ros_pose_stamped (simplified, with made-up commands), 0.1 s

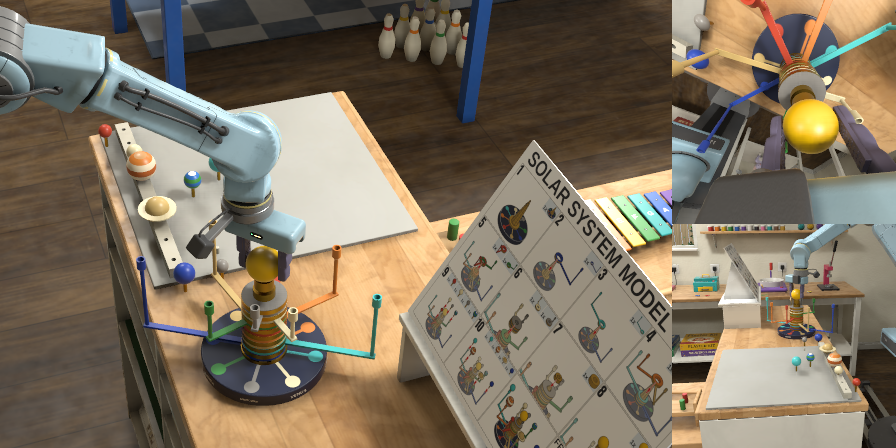R 562 -146 189, 0 0 -100, 69 -72 0, 49. Base. Camera 239 -1226 1236, 29 70 -66, 94 -35 4
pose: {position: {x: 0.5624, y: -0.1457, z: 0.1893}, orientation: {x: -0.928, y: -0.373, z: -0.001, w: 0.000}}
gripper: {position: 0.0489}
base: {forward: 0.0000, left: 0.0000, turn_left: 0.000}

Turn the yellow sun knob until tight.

pose: {position: {x: 0.5725, y: -0.1399, z: 0.1903}, orientation: {x: -0.990, y: -0.144, z: -0.001, w: 0.000}}
gripper: {position: 0.0462}
